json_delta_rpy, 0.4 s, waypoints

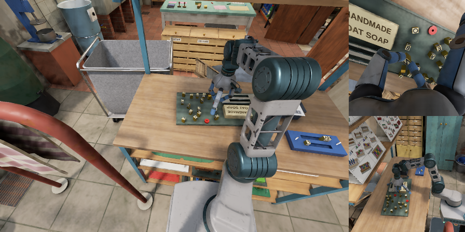R 583 24 109, 0 0 -100, 28 96 0, 14, tips 0 -17 157, 126 0 136, 0 16 157, -126 0 136. Base. Camera 14 175 651, 60 9 -79, 15 -99 0

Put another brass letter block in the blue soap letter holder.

{"arm": {"position": {"x": -36.4, "y": -141.6, "z": -1.4}, "rotation": {"roll": 0.0, "pitch": 0.3, "yaw": -22.3}, "grip": 0.00, "thumb": {"thumb_x": 0.0, "thumb_y": 5.5, "thumb_z": -2.5}, "index": {"index_x": 0.1, "index_y": 0.0, "index_z": -0.1}, "middle": {"middle_x": 0.0, "middle_y": -9.1, "middle_z": -4.4}, "ring": {"ring_x": -0.1, "ring_y": 0.0, "ring_z": -0.1}}}
